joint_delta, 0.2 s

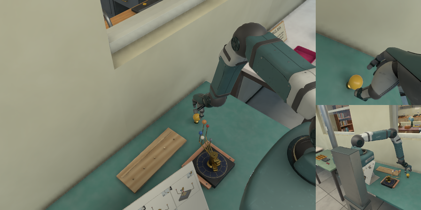R joints 28 84 84 -26 0, 569 -248 86, 2 -1 -100, 89 -46 2, 39, tips 15 10 124, 15 84 126, 6 44 74. Torso joints 953. Base. Camera 94 458 1062, 49 -46 -74, -71 -71 -3

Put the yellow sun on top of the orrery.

R500517483498499495t500505500i500496500m500500500 B500500500
